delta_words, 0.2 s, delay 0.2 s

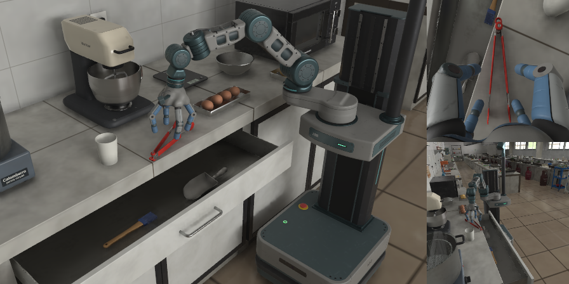R -152 787 1403, -12 99 -9, -38 3 92, 98, tips 0 -59 158, 59 0 158, 0 59 158, -59 0 157. Camera 1024, 0 52 86, 100 0 0

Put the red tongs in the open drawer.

R left 7 down 32 tipnear 1 tipright 5 close 14t500508500i492500500m500492500r508500500
